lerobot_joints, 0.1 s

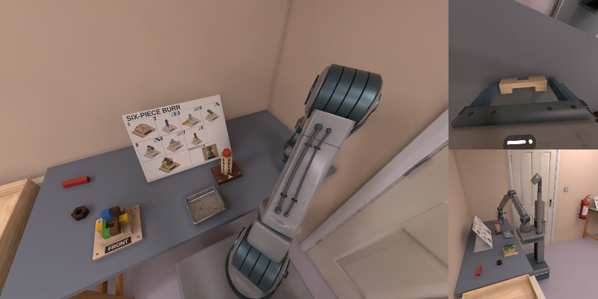R joints 59 29 8 111 0 39 -78, 362 -365 21, 7 3 -100, -43 90 0, 110. Torso joints 462. Base. Camera -2 119 635, 65 -27 -71, -39 -92 0
{"j1.pos": 58.9, "j2.pos": 28.9, "j3.pos": 8.1, "j4.pos": 111.1, "j5.pos": 0.4, "j6.pos": 39.2, "j7.pos": -77.8, "grip.pos": 100, "t1.pos": 461.6, "forward.pos": 0.0, "left.pos": 0.0, "turn_left.pos": 0.0}

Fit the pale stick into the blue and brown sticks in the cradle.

{"j1.pos": 76.3, "j2.pos": 30.9, "j3.pos": 20.4, "j4.pos": 112.9, "j5.pos": 15.8, "j6.pos": 37.4, "j7.pos": -97.0, "grip.pos": 100, "t1.pos": 461.5, "forward.pos": -0.2, "left.pos": 0.0, "turn_left.pos": 0.0}
